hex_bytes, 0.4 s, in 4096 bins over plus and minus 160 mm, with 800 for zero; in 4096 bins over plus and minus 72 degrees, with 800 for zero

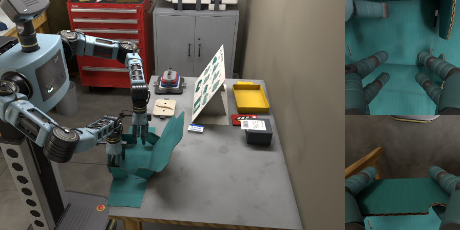R -252 1010 1067, 0 100 0, 11 0 99, 71, tips 19 -43 131, 19 44 131, -19 39 130, -19 -42 131. L -149 932 1146, -2 99 -15, 10 15 98, 39, tips 18 28 131, 19 -28 131, -19 -28 131, -19 28 131. Base. Camera 1826, 0 58 82, 100 1 0

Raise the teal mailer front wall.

7E98047958037D77EB59C80080080080080080080081E8028008008007FA804803800800800A50800800800800800800800800800800800800800800800
